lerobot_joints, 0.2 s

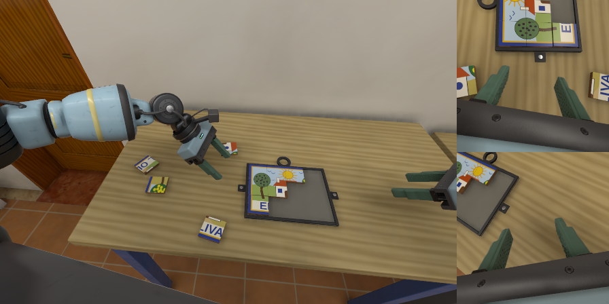R joints 61 65 -39 103 -91 60 -26, 539 -323 107, 41 51 -76, 77 -64 -1, 64. L joints 103 45 -95 93 -66 52 -58, 522 126 74, -1 -62 -78, -100 6 -4, 68. Torso joints 446. Base. Head 14 47. Camera 168 19 519, 66 16 -73, 24 -97 0
{"right_j1.pos": 61.3, "right_j2.pos": 64.8, "right_j3.pos": -38.8, "right_j4.pos": 102.7, "right_j5.pos": -90.8, "right_j6.pos": 60.1, "right_j7.pos": -25.7, "right_grip.pos": 58, "left_j1.pos": 102.6, "left_j2.pos": 44.7, "left_j3.pos": -94.8, "left_j4.pos": 93.2, "left_j5.pos": -66.2, "left_j6.pos": 52.4, "left_j7.pos": -58.4, "left_grip.pos": 62, "t1.pos": 446.2, "forward.pos": 0.0, "left.pos": 0.0, "turn_left.pos": 0.0, "pan.pos": 13.8, "tilt.pos": 47.0}

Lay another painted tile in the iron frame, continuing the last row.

{"right_j1.pos": 61.2, "right_j2.pos": 64.7, "right_j3.pos": -38.8, "right_j4.pos": 102.7, "right_j5.pos": -90.9, "right_j6.pos": 60.1, "right_j7.pos": -25.7, "right_grip.pos": 58, "left_j1.pos": 101.5, "left_j2.pos": 49.3, "left_j3.pos": -92.9, "left_j4.pos": 89.7, "left_j5.pos": -61.3, "left_j6.pos": 59.8, "left_j7.pos": -70.3, "left_grip.pos": 62, "t1.pos": 446.6, "forward.pos": -0.1, "left.pos": 0.0, "turn_left.pos": 0.0, "pan.pos": 13.8, "tilt.pos": 46.9}
